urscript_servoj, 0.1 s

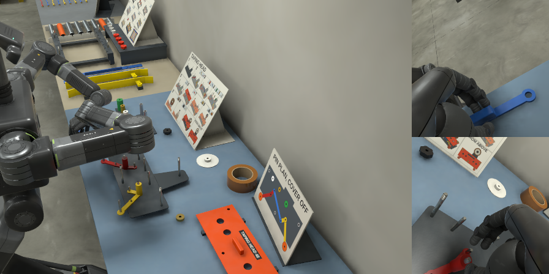R joints 92 1 -101 115 51 -96 118, 347 88 116, 2 3 -100, 100 -3 2, 26, tips 15 24 124, 25 63 125, 5 67 125, -10 37 61, -22 40 53. L joints 91 72 -122 116 95 -94 -134, 219 399 17, 0 17 -99, 100 -1 0, 18, tips 15 -30 124, 24 -64 125, 6 -61 125, -10 -41 66, -21 -39 59. Torso joints 334. Base. Camera 128 -1243 1063, 32 76 -56, 92 -38 1
servoj([1.6016, 0.0207, -1.7683, 2.0143, 0.8948, -1.6709, 2.0637]) # right
rq_move(187) # right
set_thumb([0.015, 0.024, 0.124]) # right
set_index([0.025, 0.063, 0.125]) # right
set_middle([0.005, 0.067, 0.125]) # right
set_ring([-0.010, 0.037, 0.061]) # right
set_little([-0.022, 0.040, 0.053]) # right
servoj([1.5966, 1.2605, -2.1334, 2.0278, 1.6641, -1.6488, -2.3392]) # left
rq_move(208) # left
set_thumb([0.015, -0.030, 0.124]) # left
set_index([0.024, -0.064, 0.125]) # left
set_middle([0.006, -0.061, 0.125]) # left
set_ring([-0.010, -0.041, 0.066]) # left
set_little([-0.021, -0.039, 0.059]) # left
set_torso([0.334])
set_base([0.000, 0.000, 0.0000])

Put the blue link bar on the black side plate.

servoj([1.6574, 0.0283, -1.6994, 2.0256, 0.9730, -1.6998, 2.0348]) # right
rq_move(152) # right
set_thumb([0.015, 0.020, 0.124]) # right
set_index([0.024, 0.074, 0.125]) # right
set_middle([0.006, 0.074, 0.125]) # right
set_ring([-0.010, 0.038, 0.064]) # right
set_little([-0.021, 0.039, 0.058]) # right
servoj([1.5957, 1.2609, -2.1342, 2.0275, 1.6631, -1.6475, -2.3405]) # left
rq_move(228) # left
set_thumb([0.015, -0.034, 0.124]) # left
set_index([0.024, -0.060, 0.125]) # left
set_middle([0.006, -0.056, 0.125]) # left
set_ring([-0.010, -0.040, 0.067]) # left
set_little([-0.021, -0.039, 0.060]) # left
set_base([0.000, 0.000, -0.0001])
